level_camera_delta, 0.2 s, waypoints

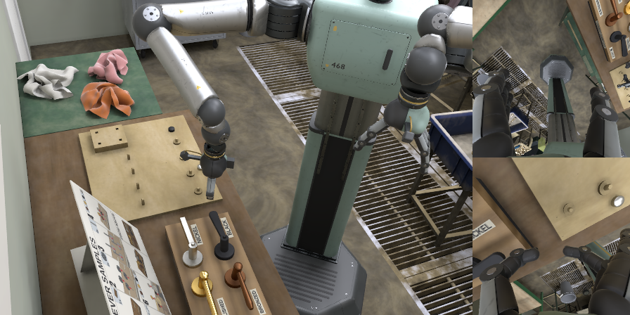R -3 1069 1019, -1 100 7, 9 -7 99, 34, tips 0 -27 129, 23 102 129, 0 25 131, -23 101 131. L 401 732 830, 0 100 0, -95 0 31, 126, tips 0 76 145, 23 -74 147, 0 -74 147, -23 -74 147. Base. Camera 1160, 4 68 73, 100 -6 0

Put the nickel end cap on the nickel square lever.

R484514553499494499499t500500500i500500500m500500500r500503497 L500500500 B500500500
